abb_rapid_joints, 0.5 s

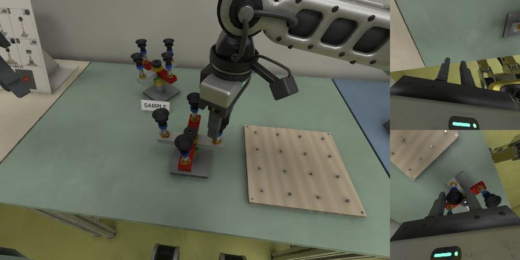R joints 89 20 -80 107 -86 97 22, 360 -12 966, -5 4 -100, -91 41 6, 45. L joints 99 80 -73 119 -75 112 20, 330 349 1052, 0 0 -100, -38 -93 0, 25. Torso joints 378. Base. Camera 115 9 1245, 62 7 -78, 12 -99 0
T_ROB_R: MoveAbsJ [88.7,19.5,-80.4,106.8,-85.6,97.1,21.9], vmax, fine, tool0;
T_ROB_R: g_MoveTo 45.2;
T_ROB_L: MoveAbsJ [99.5,79.9,-73.3,118.7,-75.4,111.8,19.6], vmax, fine, tool0;
T_ROB_L: g_MoveTo 24.6;
Set_torso [377.6];
Set_base [0.0,0.0,0.0];

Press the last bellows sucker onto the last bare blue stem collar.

T_ROB_R: MoveAbsJ [102.4,29.5,-77.7,114.1,-69.3,100.0,22.4], vmax, fine, tool0;
Set_base [-0.1,0.0,0.0];
